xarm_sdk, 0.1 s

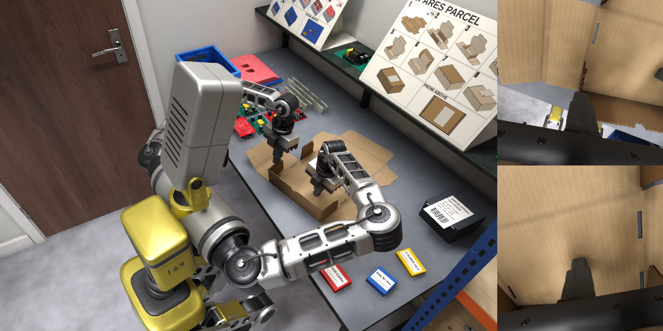R 444 -69 15, 0 14 -99, 6 -99 -14, 0. L 390 77 85, -14 -1 -99, 6 -100 0, 0. Base. Camera -149 -515 876, 41 57 -71, 80 -60 -3
right.set_servo_cartesian([443.5, -69.2, 15.0, -171.8, -0.3, 3.6])
right.set_gripper_position(0)
left.set_servo_cartesian([390.4, 77.2, 85.1, 179.9, 8.0, 3.3])
left.set_gripper_position(0)
base.move(0.0, 0.0, 0.0)

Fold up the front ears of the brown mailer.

right.set_servo_cartesian([442.2, -68.8, 5.3, -171.8, 0.3, 3.6])
right.set_gripper_position(8)
left.set_servo_cartesian([367.3, 75.1, 93.0, 179.9, 8.0, 3.3])
base.move(0.0, -0.1, 0.0)
